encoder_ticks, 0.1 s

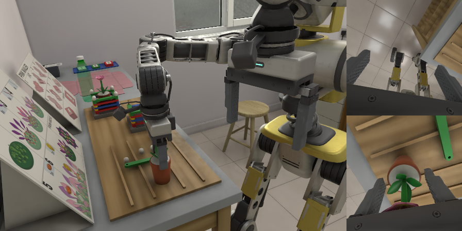R joints 99 32 -97 92 -83 87 81, 476 -130 974, 0 -1 -100, -37 -93 0, 66. L joints 130 30 -109 87 -57 95 -128, 447 140 1152, 0 0 -100, 0 -100 0, 110. Torso joints 404. Base. Camera 770 339 1355, -54 -72 -43, -78 62 -7
3171,2416,940,3093,1104,3041,2968,66,3524,2393,813,3035,1404,3132,596,110,404,0,0,2048

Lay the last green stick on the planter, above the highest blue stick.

3222,2415,958,3080,1147,3087,2958,66,3523,2393,812,3038,1403,3130,597,110,406,0,0,2048
